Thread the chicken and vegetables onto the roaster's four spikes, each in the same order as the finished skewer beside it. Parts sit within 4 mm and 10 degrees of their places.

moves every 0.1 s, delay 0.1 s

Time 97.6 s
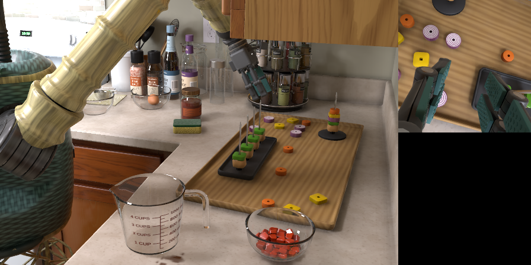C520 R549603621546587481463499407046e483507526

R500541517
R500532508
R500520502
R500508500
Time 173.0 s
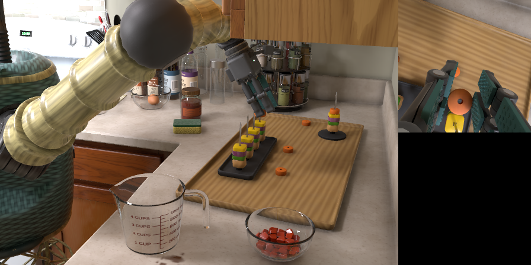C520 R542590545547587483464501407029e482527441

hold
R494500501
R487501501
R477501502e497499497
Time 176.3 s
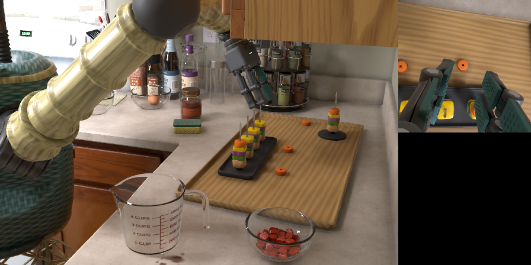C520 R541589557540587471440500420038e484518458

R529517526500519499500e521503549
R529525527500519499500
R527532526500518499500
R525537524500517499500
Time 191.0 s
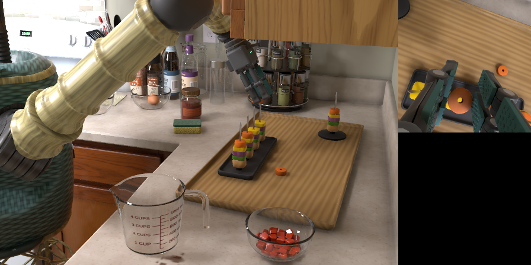C520 R542593579547586483464501407029e491518475

R498515500
R499518500
R500522500
R500528501
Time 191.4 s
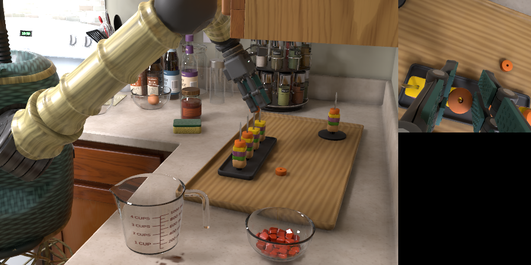C520 R542600579547587482464501407029e492519475

R500530501
R500524500e509510503
R500514500
R500507500
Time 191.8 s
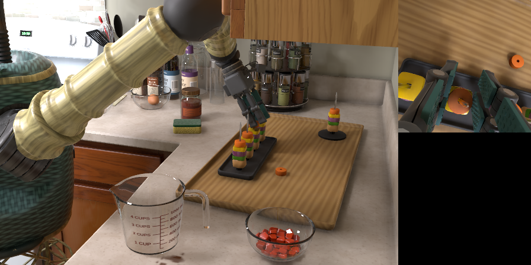C520 R542611579547587482464500407029e496523477

R500502501500500500510
R500500501500500500509
hold
hold
hold
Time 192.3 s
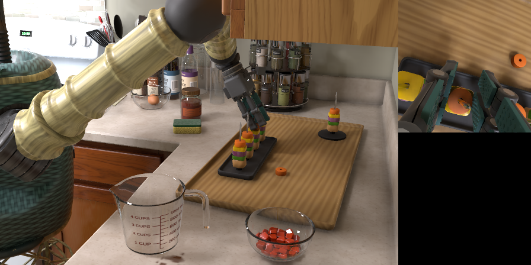C520 R542612579547587482464501407029e497524477

hold
hold
hold
R500494500
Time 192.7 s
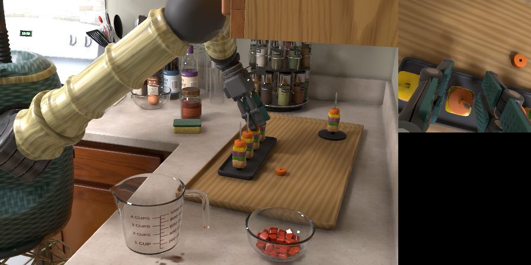C520 R542612580547587483464501407038e497524477

R499486500
R499473500
R500463500
R501458497500498500500
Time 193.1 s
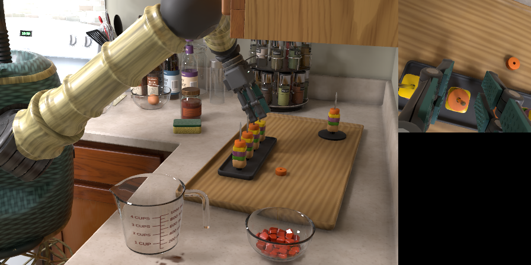C520 R542604579547587483464501407038e495521476

R503459492500494500500
R507470485500489500500
R510483479499485500500e496512462
R511493476499483500500
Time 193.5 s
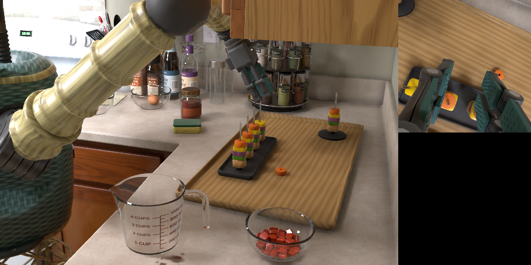C520 R544588575549587488475501403038e489519468

R511500476500482500500
R510502476500482500500
R510505477500482500500
R511509477500482500500
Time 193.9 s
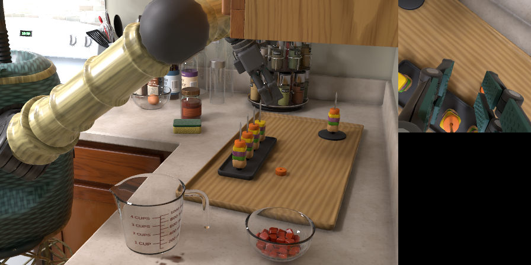C520 R549588564550587501502500400038e488527450

R510514477500482500500
R509520476500482500500
R510527477500483500500
R509538481500486500500
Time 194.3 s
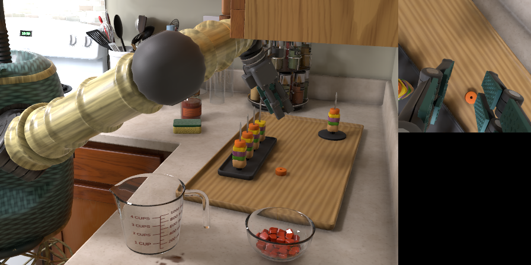C520 R553595554548586515529500404038e486540434

R506546485500488500500
R505545488500490500500
R503540491500493500500
R501528495500496500500e502518491
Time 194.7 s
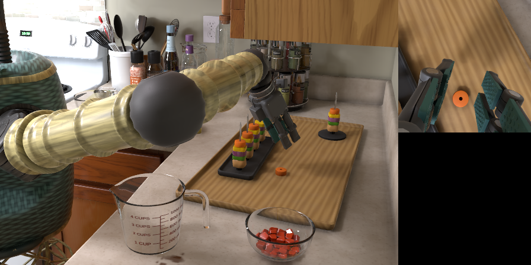C520 R556614547545586523545500411038e486553423

R501517497500497500500
R500507498
R500502500
hold
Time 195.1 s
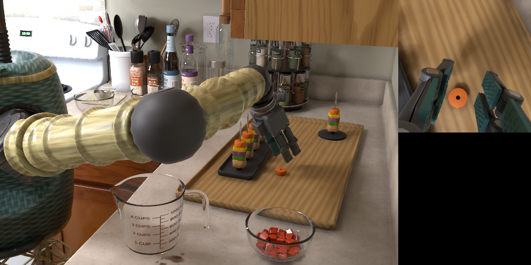C520 R557621545544586525548500412038e487559421

hold
R500504500
R500510500
R500517501
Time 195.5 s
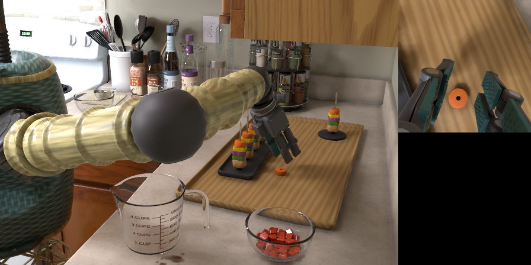C520 R557622546544586524548500412038e487559421

R500522501
R499519500
R499512500
R499506500
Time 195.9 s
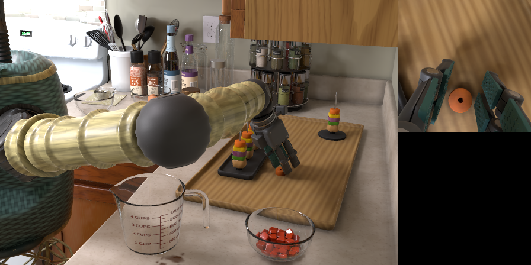C520 R557630546544586524548500412038e488561421

hold
hold
R500500501500500500487
hold
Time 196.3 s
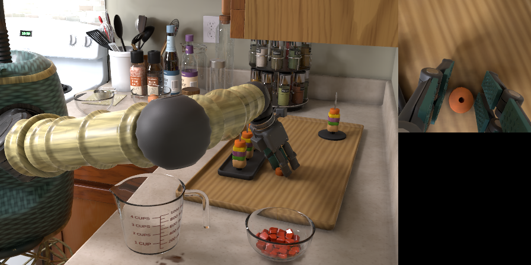C520 R557631546544586524548500412038e488562421

hold
hold
R500498500
R500494500500500500496
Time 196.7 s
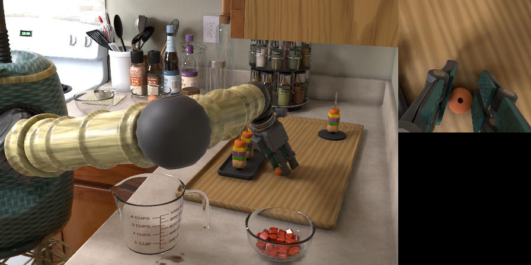C520 R557632546544586525548500412029e488562421

R499487500500501500500
R499476500500503500500
R499465502500505500500
R497456505500509500500
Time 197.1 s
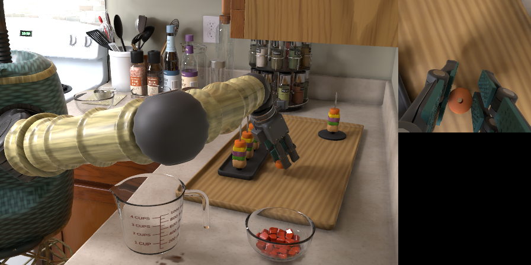C520 R557624545545586524546501411029e487560421

R494452508499513500500
R490452513499515500500e500469521
R486455520500515500500e502467526
R482461525500514500500e502464531
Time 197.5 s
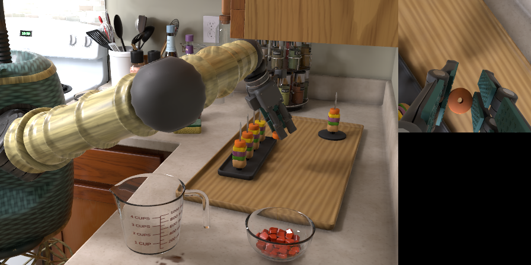C520 R554604550548586515528501404029e486549427

R479466531499514500500e502461537
R479473536499514500500e504463543
R483478541500514500500
R495486543500515500500
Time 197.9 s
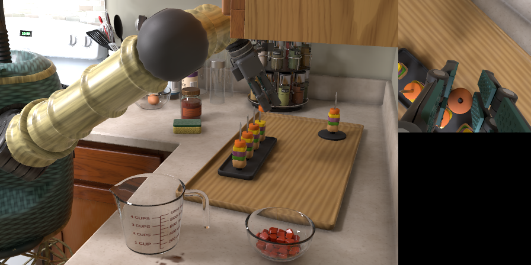C520 R545590564550587504507500400029e488533443

R507492544500517500500
R519499543500517500500
R526504540500516499500
R529506535500515499500
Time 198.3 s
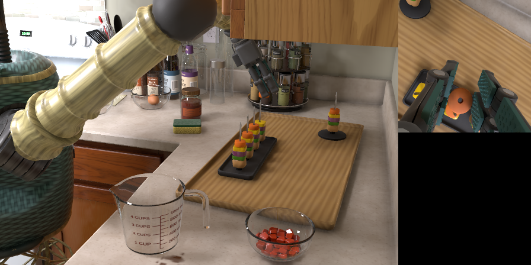C520 R550588582549587491482500402029e492521469

R527506530501513499500
R519504521501510499500
R512503512500506499500
R506500505
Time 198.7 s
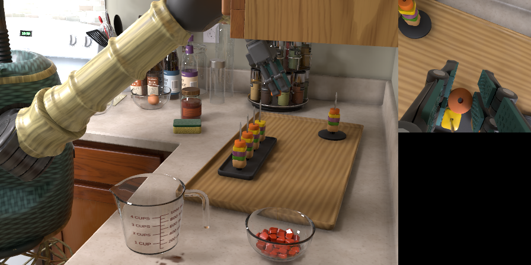C520 R560590594546587482465500406029e497520489

hold
hold
hold
hold
R494500500
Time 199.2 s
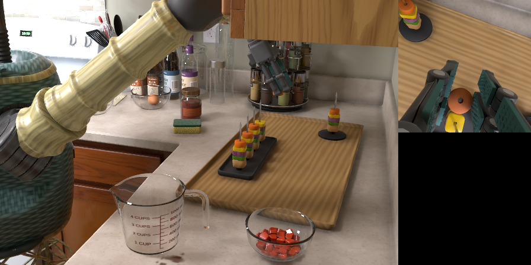C520 R561590594547587482464500407029e497520492

R487501501
R477502502
R471503503e496496498
R476505503
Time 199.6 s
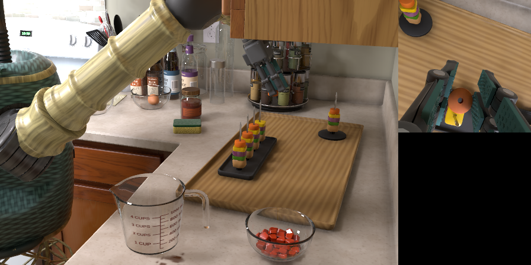C520 R556591595547586482464500407029e496519491

R486509501
R494513501
R499515501
R500518500
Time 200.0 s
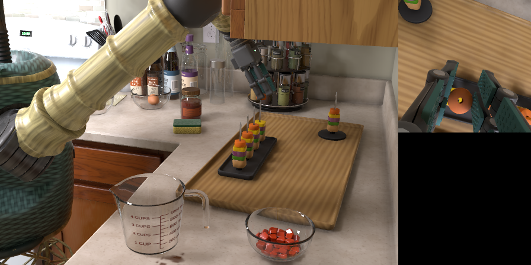C520 R548595595547586482464500407029e496519491

R500522500
R500527500
R500530500
R499524500
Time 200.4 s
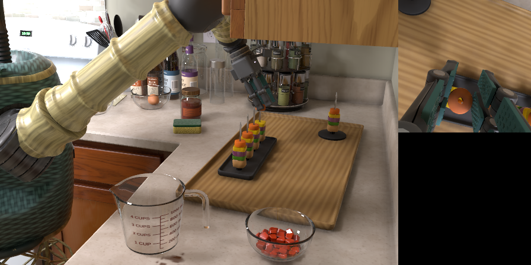C520 R549604596547586482464500407028e498522493

R499515501
R499507500
R500503500500500500510
hold
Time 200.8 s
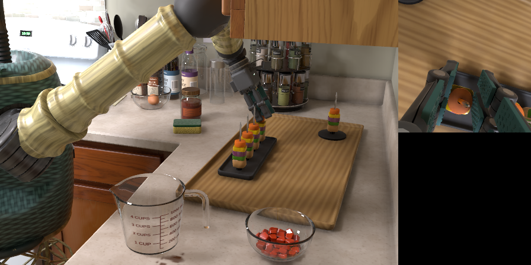C520 R548612596547586482464500407028e500524494

hold
hold
hold
hold
R500493500
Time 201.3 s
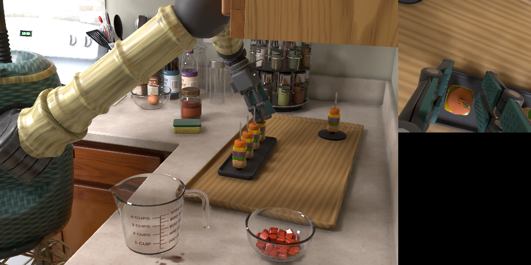C520 R548612596547586482464500407038e500524494

R500486500
R499473500
R499463500500500500540e492491494
R498455501500500500540
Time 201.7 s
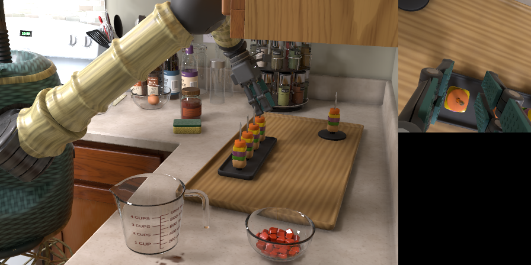C520 R548604595547586482464500407038e499522493

R495455502500500500540
R486462506500500500540
R476472510500500500530
R465482514
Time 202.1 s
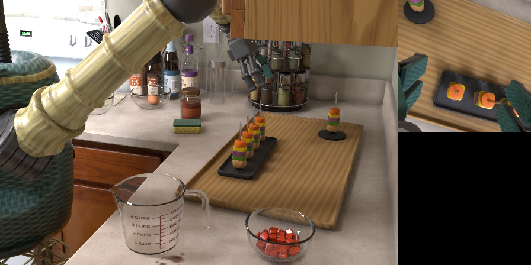C520 R544586597547587483464500407103e494516491

R457489516
R456492516
R461493515
R473496511
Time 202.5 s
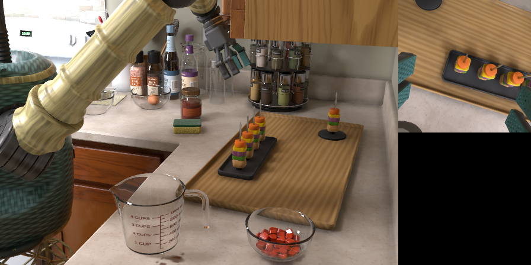C520 R527581604547586483464501407112e488509496

R484497507
R492499503
hold
hold
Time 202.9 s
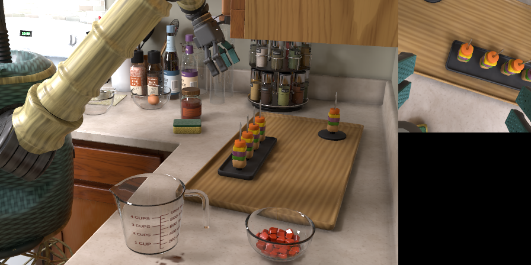C520 R520580606547587482464500407112e485507499

hold
hold
hold
hold
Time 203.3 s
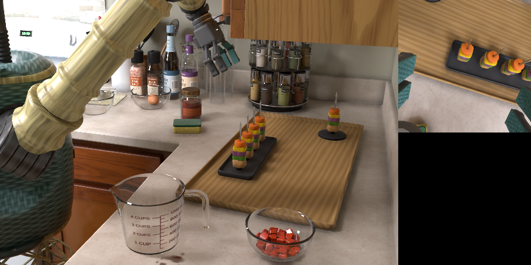C520 R520580606547587482464500407112e485507499

hold
hold
hold
hold
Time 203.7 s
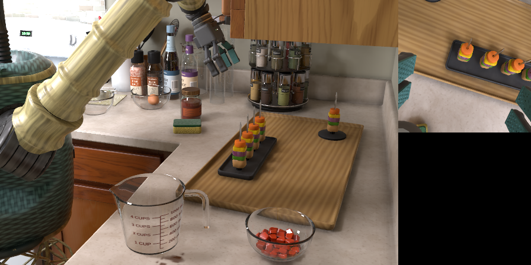C520 R520580606547587482464500407112e485507499

done
